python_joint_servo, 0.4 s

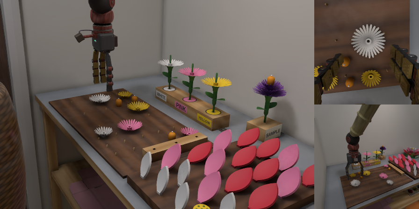R joints -12 36 30 76 -1 36 38, 658 132 82, 0 -1 -100, 44 90 0, 89. Torso joints 267. Camera -208 -734 489, 75 55 -37, 60 -80 3
arm.servo_j([-0.207, 0.632, 0.531, 1.335, -0.009, 0.637, 0.671])
arm.gripper.move(0.089)
torso.move(0.267)

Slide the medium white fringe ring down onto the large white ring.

arm.servo_j([-0.227, 0.628, 0.550, 1.355, -0.001, 0.604, 0.683])
